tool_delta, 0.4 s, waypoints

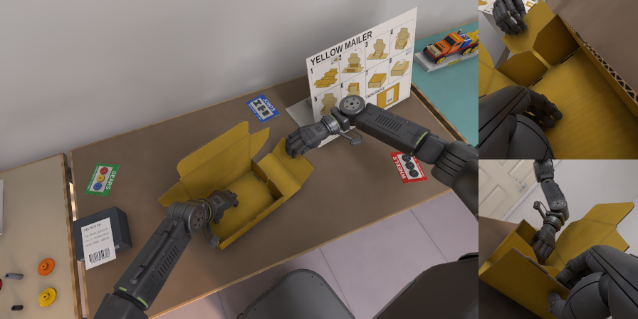R 153 720 389, -49 84 -24, -75 -55 -37, 3, tips 14 39 99, 17 51 103, 4 57 103, -10 59 102, -23 61 92. L -61 779 230, 1 100 0, -68 0 -73, 57, tips 12 -4 104, 18 -75 106, 3 -72 105, -11 -74 102, -23 -76 91. Base. Camera 793, -2 89 46, 100 3 0

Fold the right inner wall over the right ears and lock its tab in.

R501513494506501499497t502513495i500489497m500492499r500492500l500492500 L501502510500500500499t502499500i501500500m500499501r500500500l500500500 B500500500
